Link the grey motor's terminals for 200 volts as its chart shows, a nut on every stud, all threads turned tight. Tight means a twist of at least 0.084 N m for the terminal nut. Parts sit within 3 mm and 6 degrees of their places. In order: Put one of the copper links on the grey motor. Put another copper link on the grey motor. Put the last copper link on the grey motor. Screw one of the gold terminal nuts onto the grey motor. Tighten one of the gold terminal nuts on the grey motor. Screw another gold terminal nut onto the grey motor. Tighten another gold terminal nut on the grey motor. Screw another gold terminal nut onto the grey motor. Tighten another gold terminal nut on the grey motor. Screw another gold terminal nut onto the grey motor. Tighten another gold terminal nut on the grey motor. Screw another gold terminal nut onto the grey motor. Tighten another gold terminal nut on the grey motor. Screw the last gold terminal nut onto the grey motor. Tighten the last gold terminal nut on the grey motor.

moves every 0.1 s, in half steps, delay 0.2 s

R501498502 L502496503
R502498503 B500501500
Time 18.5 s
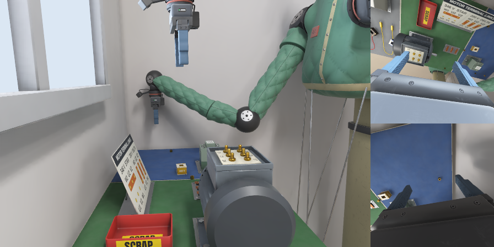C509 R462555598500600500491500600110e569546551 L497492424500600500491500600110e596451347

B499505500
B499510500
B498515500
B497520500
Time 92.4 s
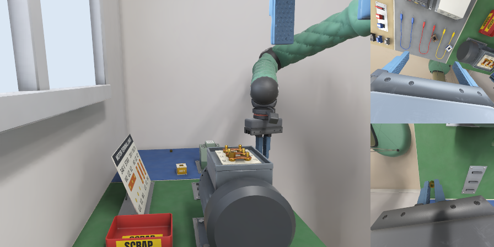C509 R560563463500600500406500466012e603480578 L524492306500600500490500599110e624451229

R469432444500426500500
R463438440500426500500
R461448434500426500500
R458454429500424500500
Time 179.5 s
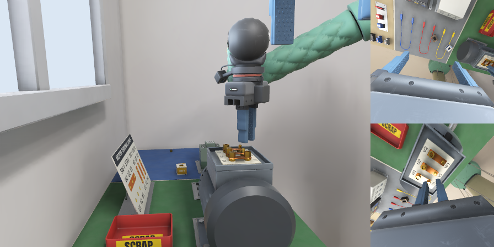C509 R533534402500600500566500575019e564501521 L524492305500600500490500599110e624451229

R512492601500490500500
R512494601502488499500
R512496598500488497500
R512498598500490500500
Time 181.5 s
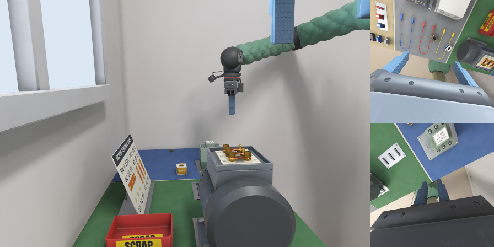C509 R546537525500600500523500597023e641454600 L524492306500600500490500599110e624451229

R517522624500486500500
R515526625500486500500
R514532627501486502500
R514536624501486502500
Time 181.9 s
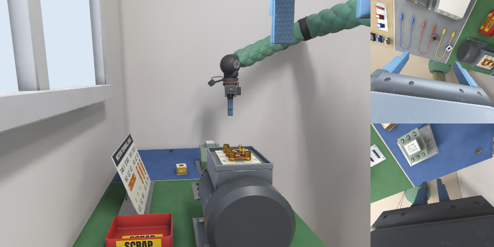C509 R549542553500600499512501599023e655442604 L524492306500600500490500599110e624451229

R515542615502484499500
R514550617502484499500
R514560607501486502500
R513572602501488502500
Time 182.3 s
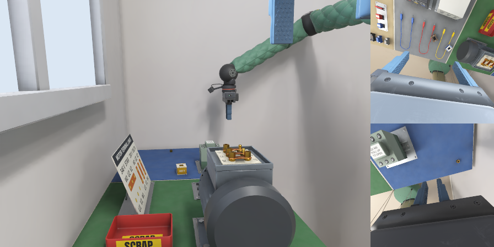C509 R552552580500600499501501600023e661436604 L524492306500600500490500599110e624451229

R512580588501492502500
R509584570501494502500
R508580551502496499500
R506574535502498499500
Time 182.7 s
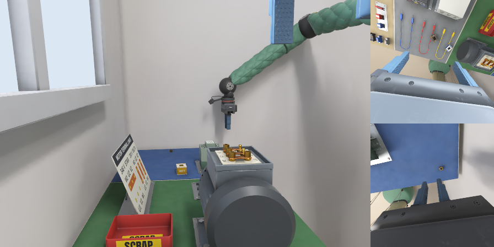C509 R554568601500600499493501600023e659439604 L524492306500600500490500599110e624451229

R504558522
R504544512
R504524502
R503508498
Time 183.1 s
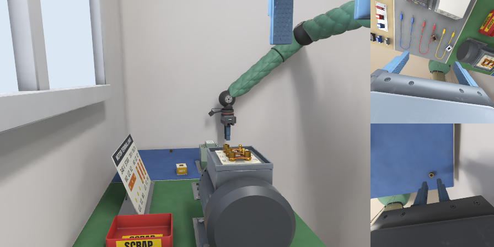C509 R555584609500600500491501600023e654447603 L524492306500600500490500599110e624451229

hold
hold
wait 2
R501494494
hold
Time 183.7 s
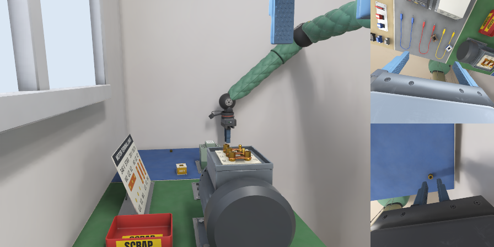C509 R555586609500600500491500600023e653450603 L524492306500600500490500599110e624451229

hold
hold
R499506496500516500500
R498516494500530500500
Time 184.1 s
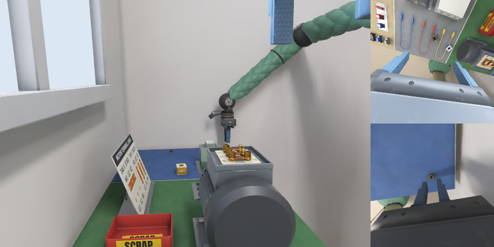C509 R555586608500600500491500600023e653450603 L524492306500600500490500599110e624451229

R499530496500522500500
R500538497
R500534497501502502500
R502520499501500502476e481520494
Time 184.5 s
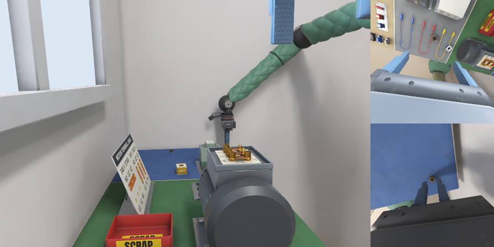C509 R554590608500600500505500600023e651452602 L524492306500600500490500599110e624451229

R504508499e479512495
Re485510496
hold
hold
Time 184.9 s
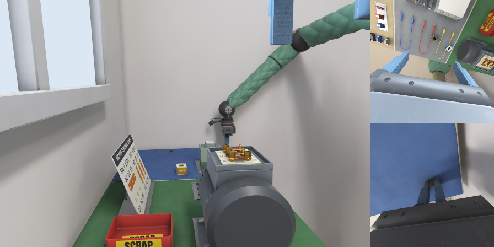C509 R554596608500600500506500600012e648455602 L524492306500600500490500599110e624451229

hold
R500464497
R500430493500496500500
R500404483500476500500
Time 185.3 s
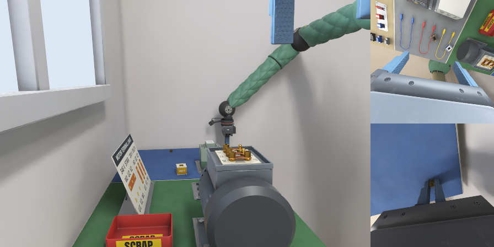C509 R554596608500600500506500600012e648455602 L524492306500600500490500599110e624451229

R501392467500454500500
R498396454500442500500
R496414444500442500500
R494428435499444498500
